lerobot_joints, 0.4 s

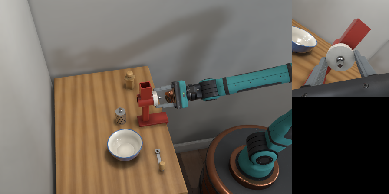R joints 33 -24 136 -38 -26 166, 544 -243 140, 95 -30 -1, -19 -63 76, 58. Base. Camera 1031 527 1122, -33 -59 -73, -87 49 0
{"j1.pos": 33.0, "j2.pos": -24.5, "j3.pos": 135.8, "j4.pos": -37.8, "j5.pos": -25.8, "j6.pos": 165.8, "grip.pos": 53, "forward.pos": 0.0, "left.pos": 0.0, "turn_left.pos": 0.0}

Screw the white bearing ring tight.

{"j1.pos": 33.0, "j2.pos": -24.2, "j3.pos": 135.7, "j4.pos": -37.6, "j5.pos": -25.9, "j6.pos": 147.0, "grip.pos": 63, "forward.pos": 0.0, "left.pos": 0.0, "turn_left.pos": 0.0}
